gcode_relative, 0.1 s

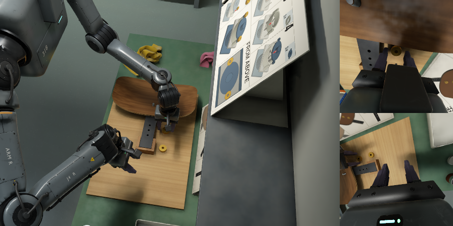R 355 -186 187, 40 11 -91, -6 -99 -14, 44. L 437 72 48, 0 0 -100, 100 0 0, 45. Base. Camera 516 -752 1349, -5 57 -82, 99 15 5

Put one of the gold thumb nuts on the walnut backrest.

T2 G91 G1 X0.0 Y0.2 Z-5.1
